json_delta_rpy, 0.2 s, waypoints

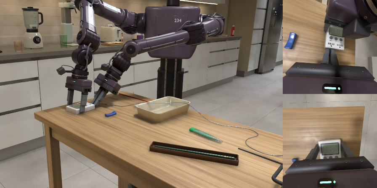R 592 -352 20, 18 -10 -98, -49 -87 0, 71. L 523 -291 22, 41 -45 -79, -48 -85 24, 6. Base. Camera 1579 75 381, -95 -15 -27, -16 99 2

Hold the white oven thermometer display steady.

{"right": {"position": {"x": -3.8, "y": 3.1, "z": -1.1}, "rotation": {"roll": 0.1, "pitch": 0.3, "yaw": 0.3}, "grip": 0.56}, "left": {"position": {"x": 5.7, "y": -2.8, "z": 0.9}, "rotation": {"roll": -0.3, "pitch": -0.4, "yaw": 0.2}, "grip": 0.00}, "base": {"forward": 0.1, "left": 0.1, "turn_left": 0.0}}
